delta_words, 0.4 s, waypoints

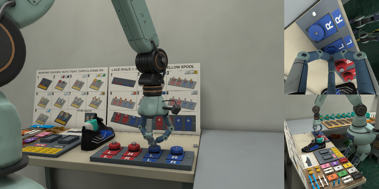R 30 218 670, 0 100 0, -98 0 -22, 10, tips 0 -13 132, 12 7 132, -12 6 132. Base. Camera 265, 0 10 100, 100 4 0

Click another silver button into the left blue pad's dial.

R down 7 away 1 close 10t500506496i490495493m509495493 B500500500
